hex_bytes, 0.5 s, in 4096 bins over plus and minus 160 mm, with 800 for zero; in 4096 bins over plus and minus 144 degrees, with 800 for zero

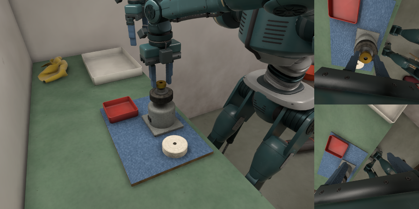R -73 243 821, 1 100 0, 33 -1 94, 110. L 3 314 591, 0 100 0, 91 0 42, 41. Base. Camera 489, -2 56 83, 100 3 0

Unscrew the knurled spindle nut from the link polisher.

8008008008008008000007FD7FF8008017FB99DA0B800800800
